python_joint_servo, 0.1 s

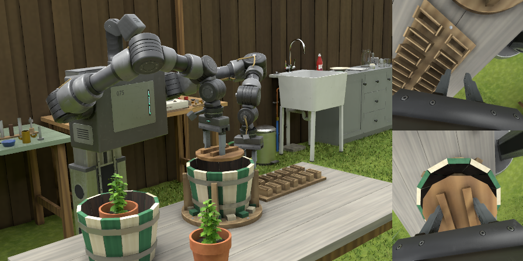R joints 120 -10 -110 90 -64 29 -69, 467 61 239, 0 0 -100, -99 17 0, 66. L joints 108 54 -126 128 -67 -4 -95, 401 361 96, 1 0 -100, -96 -28 -1, 30. Torso joints 709. Base. Camera 1523 -1237 684, -64 73 -22, 76 65 -4
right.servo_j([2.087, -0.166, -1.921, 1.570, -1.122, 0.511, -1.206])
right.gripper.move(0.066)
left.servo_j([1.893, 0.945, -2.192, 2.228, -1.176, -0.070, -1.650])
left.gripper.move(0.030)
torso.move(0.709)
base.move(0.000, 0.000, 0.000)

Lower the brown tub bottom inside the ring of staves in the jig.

right.servo_j([2.067, -0.164, -1.925, 1.582, -1.113, 0.483, -1.192])
right.gripper.move(0.056)
left.servo_j([1.893, 0.947, -2.192, 2.230, -1.176, -0.071, -1.649])
